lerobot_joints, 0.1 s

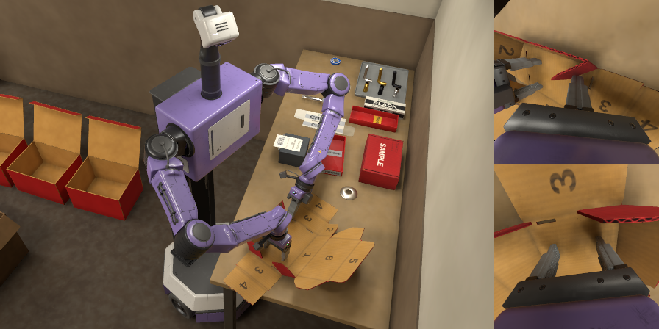R joints 75 29 69 103 -89 -75 10, 401 -54 15, 0 6 -100, -100 -2 0, 70. L joints 72 57 70 121 -95 -45 77, 353 92 45, 1 -49 -87, 0 87 -49, 0. Torso joints 827. Base. Camera 871 -800 1440, -43 52 -74, 75 66 2
{"right_j1.pos": 75.3, "right_j2.pos": 28.7, "right_j3.pos": 69.4, "right_j4.pos": 102.7, "right_j5.pos": -88.6, "right_j6.pos": -74.8, "right_j7.pos": 10.0, "right_grip.pos": 74, "left_j1.pos": 71.5, "left_j2.pos": 56.7, "left_j3.pos": 69.7, "left_j4.pos": 121.2, "left_j5.pos": -94.7, "left_j6.pos": -44.7, "left_j7.pos": 76.5, "left_grip.pos": 0, "t1.pos": 826.7, "forward.pos": 0.0, "left.pos": 0.0, "turn_left.pos": 0.0}

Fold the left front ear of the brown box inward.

{"right_j1.pos": 73.7, "right_j2.pos": 28.6, "right_j3.pos": 69.1, "right_j4.pos": 101.4, "right_j5.pos": -90.2, "right_j6.pos": -72.9, "right_j7.pos": 8.8, "right_grip.pos": 75, "left_j1.pos": 69.8, "left_j2.pos": 52.9, "left_j3.pos": 69.1, "left_j4.pos": 121.8, "left_j5.pos": -101.5, "left_j6.pos": -43.8, "left_j7.pos": 84.1, "left_grip.pos": 0, "t1.pos": 825.5, "forward.pos": 0.0, "left.pos": 0.0, "turn_left.pos": 0.0}
